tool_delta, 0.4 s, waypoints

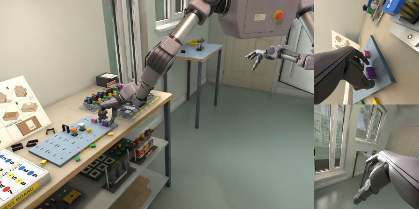R 596 444 1492, -48 81 34, -5 -42 91, 96, tips 15 -12 123, 26 105 124, 5 106 125, -16 106 122, -40 102 103. L -296 617 1073, -31 82 -48, 91 11 -40, 28, tips 15 -15 124, 23 -77 126, 5 -38 91, -11 -40 66, -27 -38 59. Base. Camera 655, -1 44 90, 100 3 0

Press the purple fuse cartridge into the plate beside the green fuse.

R500500500i500500500r500500500 L500500500500500500488t501491500i499507501m500500511r500500500l500500500 B500500500
